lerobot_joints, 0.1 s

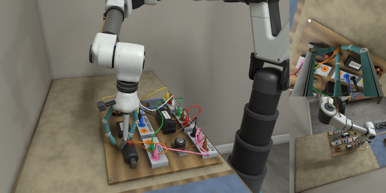R joints 88 32 -113 86 -99 69 -12, 551 -137 23, 9 -11 -99, -34 -94 8, 17, tips 0 -12 199, 17 10 200, -11 6 200. Torso joints 462. Base. Camera 785 384 474, -48 -76 -44, -85 53 0
{"j1.pos": 88.1, "j2.pos": 32.2, "j3.pos": -112.5, "j4.pos": 86.5, "j5.pos": -99.3, "j6.pos": 68.9, "j7.pos": -12.4, "grip.pos": 10, "thumb_x.pos": 0.0, "thumb_y.pos": -11.9, "thumb_z.pos": 199.4, "index_x.pos": 17.2, "index_y.pos": 10.1, "index_z.pos": 199.6, "middle_x.pos": -11.2, "middle_y.pos": 6.2, "middle_z.pos": 200.3, "t1.pos": 462.3, "forward.pos": 0.0, "left.pos": 0.0, "turn_left.pos": 0.0}

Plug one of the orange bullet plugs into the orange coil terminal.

{"j1.pos": 89.6, "j2.pos": 32.8, "j3.pos": -112.0, "j4.pos": 87.7, "j5.pos": -98.5, "j6.pos": 70.2, "j7.pos": -12.3, "grip.pos": 1, "thumb_x.pos": 0.0, "thumb_y.pos": -8.4, "thumb_z.pos": 198.5, "index_x.pos": 17.1, "index_y.pos": 10.2, "index_z.pos": 199.6, "middle_x.pos": -6.6, "middle_y.pos": -1.7, "middle_z.pos": 197.9, "t1.pos": 462.3, "forward.pos": 0.2, "left.pos": 0.0, "turn_left.pos": 0.0}
